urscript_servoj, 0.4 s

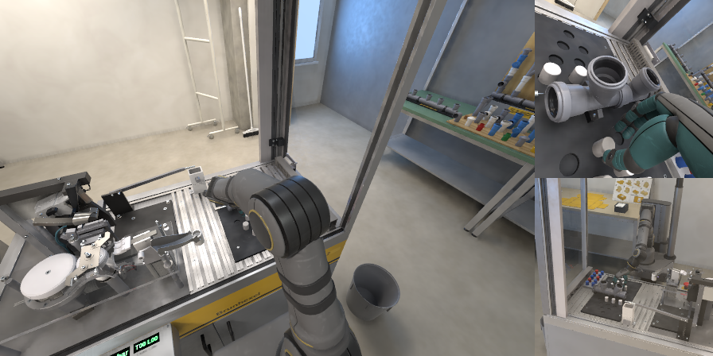R joints -9 18 0 110 -48 49 101, 499 -28 42, 0 0 -100, 49 -87 0, 26, tips 13 20 105, 18 58 105, 3 59 106. Torso joints 496. Base. Camera 16 123 618, 69 -33 -65, -43 -90 0
servoj([-0.1528, 0.3223, -0.0016, 1.9130, -0.8455, 0.8484, 1.7655])
rq_move(174)
set_thumb([0.013, 0.020, 0.105])
set_index([0.018, 0.058, 0.105])
set_middle([0.003, 0.059, 0.106])
set_torso([0.496])
set_base([0.000, 0.000, 0.0000])

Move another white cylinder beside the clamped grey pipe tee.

servoj([-0.1647, 0.3674, -0.0151, 1.9308, -0.8833, 0.8050, 1.8262])
rq_move(188)
set_thumb([0.013, 0.024, 0.105])
set_index([0.018, 0.056, 0.105])
set_middle([0.003, 0.056, 0.106])
